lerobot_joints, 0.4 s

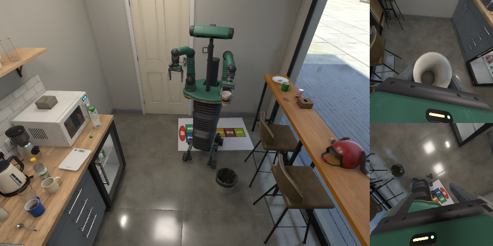R joints 5 -6 -4 84 0 101 -9, 377 -254 1305, 0 1 -100, 0 -100 -1, 110. L joints 24 -18 7 115 18 45 -24, 489 249 1266, 64 1 -76, 0 -100 -1, 79. Torso joints 660. Base. Camera 1997 407 2176, -74 -26 -63, -33 94 0
{"right_j1.pos": 5.2, "right_j2.pos": -5.6, "right_j3.pos": -3.5, "right_j4.pos": 83.8, "right_j5.pos": -0.2, "right_j6.pos": 101.1, "right_j7.pos": -8.7, "right_grip.pos": 100, "left_j1.pos": 23.8, "left_j2.pos": -18.1, "left_j3.pos": 7.3, "left_j4.pos": 114.6, "left_j5.pos": 18.2, "left_j6.pos": 44.9, "left_j7.pos": -24.4, "left_grip.pos": 71, "t1.pos": 660.1, "forward.pos": 0.0, "left.pos": 0.0, "turn_left.pos": 0.0}

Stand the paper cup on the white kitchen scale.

{"right_j1.pos": 4.8, "right_j2.pos": -5.1, "right_j3.pos": -3.2, "right_j4.pos": 83.3, "right_j5.pos": -0.4, "right_j6.pos": 101.2, "right_j7.pos": -8.1, "right_grip.pos": 100, "left_j1.pos": 23.8, "left_j2.pos": -17.4, "left_j3.pos": 6.9, "left_j4.pos": 114.3, "left_j5.pos": 18.6, "left_j6.pos": 44.8, "left_j7.pos": -25.1, "left_grip.pos": 70, "t1.pos": 660.1, "forward.pos": 2.5, "left.pos": -12.6, "turn_left.pos": -1.0}
